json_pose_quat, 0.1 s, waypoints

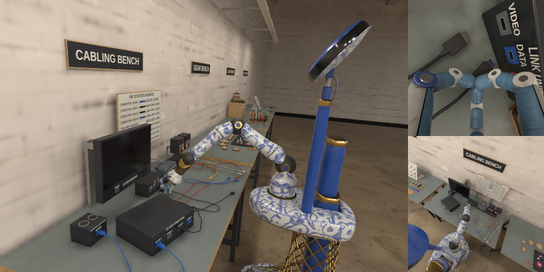R 708 165 27, 54 8 -84, 55 -79 28, 2, tips 0 -9 133, 6 3 131, -8 6 133. Base. Camera 107 1371 702, 29 -93 -24, -95 -31 6
{"arm": {"position": [0.708, 0.165, 0.027], "rotation": [0.054, 0.903, 0.322, 0.280], "gripper": 0.002, "thumb": [0.000, -0.009, 0.133], "index": [0.006, 0.003, 0.131], "middle": [-0.008, 0.006, 0.133]}, "base": [0.000, 0.000, 0.000]}

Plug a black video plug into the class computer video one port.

{"arm": {"position": [0.708, 0.165, 0.035], "rotation": [0.054, 0.903, 0.322, 0.279], "gripper": 0.000, "thumb": [0.000, -0.005, 0.130], "index": [0.003, 0.001, 0.129], "middle": [-0.003, 0.002, 0.129]}, "base": [0.000, 0.000, -0.001]}
